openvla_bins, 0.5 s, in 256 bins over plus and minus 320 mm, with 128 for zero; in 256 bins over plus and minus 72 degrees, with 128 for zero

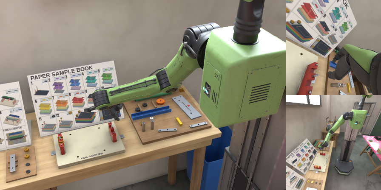R -117 91 1481, 34 70 62, -2 -66 75, 23, tips 15 21 124, 15 73 125, 6 44 74, -10 40 66. Base. Camera 1052, -1 -81 -58

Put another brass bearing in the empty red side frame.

128 128 128 128 128 128 61 128 128 128 128 128 128 128 128 128 128 128 128 87 128 128
